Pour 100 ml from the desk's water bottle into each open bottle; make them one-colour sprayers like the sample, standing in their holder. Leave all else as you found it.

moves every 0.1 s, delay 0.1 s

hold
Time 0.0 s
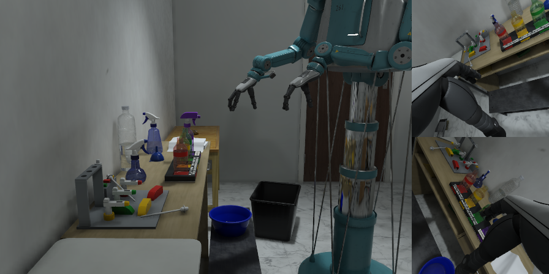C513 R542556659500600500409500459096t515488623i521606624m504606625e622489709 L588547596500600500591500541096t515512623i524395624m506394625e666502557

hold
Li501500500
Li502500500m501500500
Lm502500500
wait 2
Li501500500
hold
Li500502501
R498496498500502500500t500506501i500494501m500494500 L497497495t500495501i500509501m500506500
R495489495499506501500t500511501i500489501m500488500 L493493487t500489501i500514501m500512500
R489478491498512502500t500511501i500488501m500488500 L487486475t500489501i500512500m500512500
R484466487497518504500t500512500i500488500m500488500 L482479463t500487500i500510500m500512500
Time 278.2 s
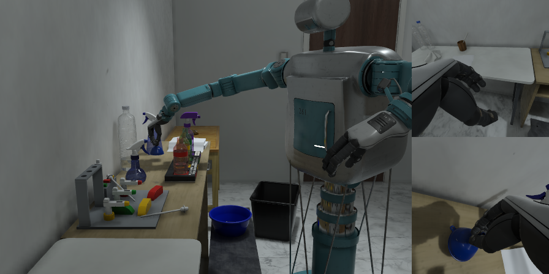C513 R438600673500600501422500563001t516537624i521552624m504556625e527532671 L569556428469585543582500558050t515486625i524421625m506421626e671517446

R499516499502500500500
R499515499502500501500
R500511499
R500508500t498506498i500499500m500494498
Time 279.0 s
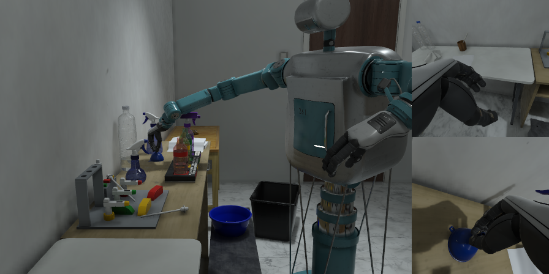C513 R438607673499600503422497563004t516536624i521553624m504557626e526536669 L568556428469585543582500558050t515486625i524421625m506421626e671517446

R500500500t500498500i500503500m500502500
Rt500494500i500507500m500507499
Rt500489500i500513501m500511500
Rt499490500i500513501m500511500
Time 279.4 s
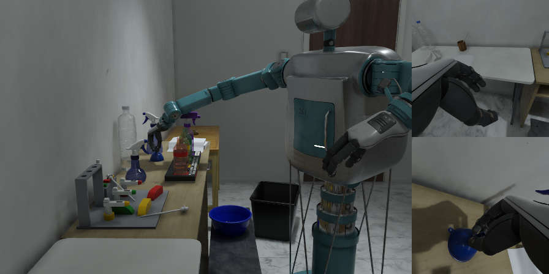C513 R438607673499600503422497563017t516530624i521560624m504564625e526536669 L568556428469585543582500558050t515486625i524421625m506421626e671517446

Ri500510501
hold
hold
hold
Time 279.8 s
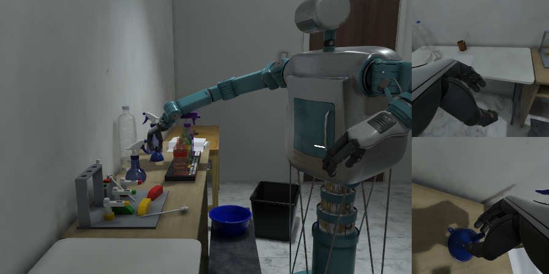C513 R438607673499600503422497563031t515524624i521570625m504571625e526536669 L568556428469585543582500558050t515486625i524421625m506421626e671517446

hold
R500490500
R500479497
R501471485499498499500
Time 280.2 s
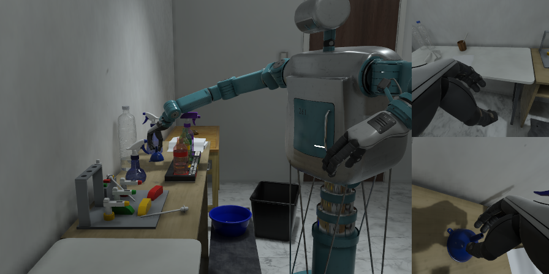C513 R438603672499600503422497563032t515524624i521570625m504571625e526534670 L568556428469585543582500558050t515486625i524421625m506421626e671517446

R502470470498496499500e500486505
R503471456498493498500
R505472446497492498500
R506474441496490498500
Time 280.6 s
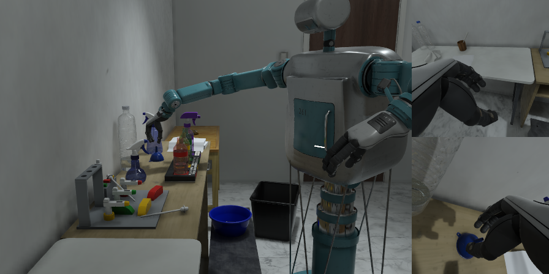C513 R440591655501600500417501556032t515524624i521570625m504571625e526529671 L568556428469585543582500558050t515486625i524421625m506421626e671517446

R509475440495489498500
R512477441494487498500
R516478441493485497500
R518479441493483498500
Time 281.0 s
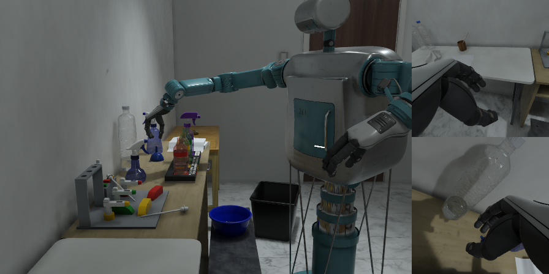C513 R446581630505600493408507540032t515524624i521570625m504571625e524529669 L568556428469585543582500558050t515486625i524421625m506421626e671517446

R520481441493483498500e494495495
R522482442492482498500
R523482443492481498500
R524483443491481499500
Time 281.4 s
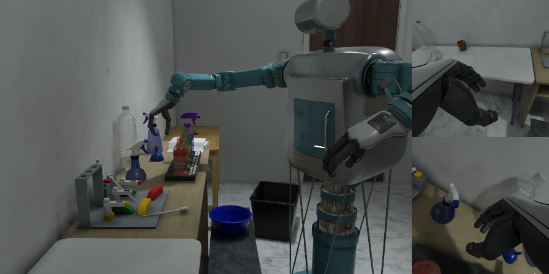C513 R456573606510598485402512514032t515524624i521570625m504571625e522527667 L568556428469585543582500558050t515486625i524421625m506421626e671517446

R525483443491481500500
R527484444490481500500
R528484444490480500500
R528485444490480501500
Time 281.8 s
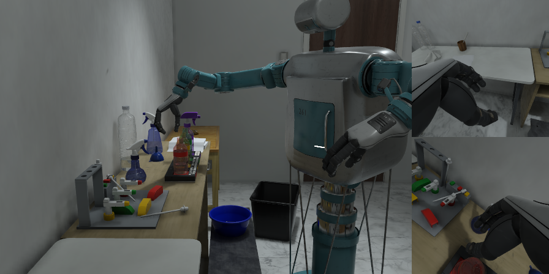C513 R468566582516596476402512484032t515524624i521570625m504571625e519529662 L569556428469585543582500558050t515486625i524421625m506421626e671517446

R528486444490480502500e489503484
R529487444489480502500
R530486445489481503500
R530486445488482503500
